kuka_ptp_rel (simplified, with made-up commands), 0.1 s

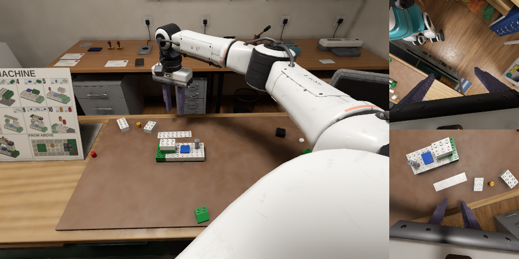R joints 84 40 -81 52 -96 91 -101, 596 -388 947, 0 0 -100, 93 37 0, 43. L joints 2 132 25 95 137 -106 21, 331 377 1275, 0 0 -100, 0 100 0, 128. Torso joints 398. Base. Head -43 43. Camera 131 -56 1372, 54 -50 -68, -68 -73 0

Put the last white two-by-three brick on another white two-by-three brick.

R: PTP_REL {A1 -0.01, A2 -0.10, A3 -0.01, A4 -0.09, A5 -0.01, A6 -0.02, A7 0.01}
L: PTP_REL {A1 0.11, A2 -0.10, A3 -0.06, A4 0.09, A5 -0.05, A6 -0.03, A7 0.01}
SET_base({forward 0.0, left 0.0, turn_left 2.46})
